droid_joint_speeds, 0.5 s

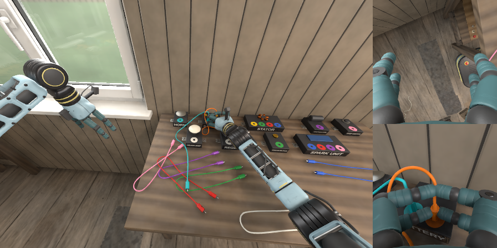R joints 37 19 -40 75 6 -20 121, 719 -95 66, 92 33 -22, 34 -94 0, 0, tips 19 -4 107, 19 5 107, -19 10 106, -19 -11 107. L joints 65 70 -47 100 84 -100 95, 487 379 163, 17 -6 -98, -35 -94 0, 112, tips 19 66 131, 19 -66 131, -19 -66 131, -19 66 131. Torso joints 641. Base. Camera 133 9 528, 74 6 -68, 8 -100 0

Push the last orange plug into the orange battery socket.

[0.01, 0.01, -0.01, 0.01, 0.02, -0.02, 0.00, 1.00, 0.000, -0.003, 0.004, 0.000, 0.002, 0.005, 0.000, 0.002, 0.008, 0.000, -0.003, 0.008, -0.03, 0.03, 0.00, 0.06, 0.01, 0.03, 0.05, 0.08, 0.000, -0.024, 0.000, 0.000, 0.024, 0.000, 0.000, 0.024, 0.000, 0.000, -0.024, 0.000, -0.001, 0.000, 0.000, 0.000]
